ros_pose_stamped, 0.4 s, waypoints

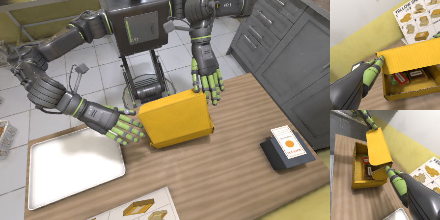R 546 -218 955, -3 23 -97, 70 70 14, 23, tips 55 104 74, 29 131 109, 4 154 102, -18 144 97, -40 124 85. L 520 69 1018, 2 -14 -99, -100 -9 -1, 25, tips 53 -106 72, 27 -138 103, 5 -153 102, -17 -142 101, -40 -124 84. Base. Camera 791 -144 1447, -43 17 -89, 35 94 1
right_pose: {position: {x: 0.5459, y: -0.2185, z: 0.9555}, orientation: {x: -0.376, y: -0.919, z: -0.100, w: 0.060}}
right_gripper: {position: 0.0230}
right_thumb: {thumb_x: 0.0553, thumb_y: 0.1041, thumb_z: 0.0743}
right_index: {index_x: 0.0288, index_y: 0.1307, index_z: 0.1085}
right_middle: {middle_x: 0.0040, middle_y: 0.1535, middle_z: 0.1021}
right_ring: {ring_x: -0.0180, ring_y: 0.1444, ring_z: 0.0970}
right_little: {little_x: -0.0403, little_y: 0.1235, little_z: 0.0847}
left_pose: {position: {x: 0.5205, y: 0.0685, z: 1.0180}, orientation: {x: 0.735, y: -0.675, z: 0.055, w: 0.044}}
left_gripper: {position: 0.0249}
left_thumb: {thumb_x: 0.0530, thumb_y: -0.1057, thumb_z: 0.0720}
left_index: {index_x: 0.0272, index_y: -0.1377, index_z: 0.1028}
left_middle: {middle_x: 0.0046, middle_y: -0.1535, middle_z: 0.1019}
left_ring: {ring_x: -0.0169, ring_y: -0.1423, ring_z: 0.1010}
left_little: {little_x: -0.0397, little_y: -0.1239, little_z: 0.0843}
base: {forward: 0.0000, left: 0.0000, turn_left: 0.000}

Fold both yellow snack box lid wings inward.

right_pose: {position: {x: 0.5603, y: -0.2600, z: 0.9466}, orientation: {x: -0.191, y: -0.981, z: -0.033, w: 0.000}}
right_gripper: {position: 0.0291}
right_thumb: {thumb_x: 0.0549, thumb_y: 0.1045, thumb_z: 0.0740}
right_index: {index_x: 0.0313, index_y: 0.1427, index_z: 0.0978}
right_ring: {ring_x: -0.0181, ring_y: 0.1443, ring_z: 0.0971}
right_little: {little_x: -0.0406, little_y: 0.1248, little_z: 0.0837}
left_pose: {position: {x: 0.5299, y: 0.0012, z: 1.0363}, orientation: {x: 0.741, y: -0.671, z: -0.007, w: -0.001}}
left_gripper: {position: 0.0303}
left_thumb: {thumb_x: 0.0568, thumb_y: -0.1022, thumb_z: 0.0754}
left_index: {index_x: 0.0318, index_y: -0.1419, index_z: 0.0986}
left_middle: {middle_x: 0.0039, middle_y: -0.1528, middle_z: 0.1022}
left_ring: {ring_x: -0.0172, ring_y: -0.1452, ring_z: 0.0967}
left_little: {little_x: -0.0399, little_y: -0.1250, little_z: 0.0834}
base: {forward: 0.0000, left: 0.0002, turn_left: 0.000}
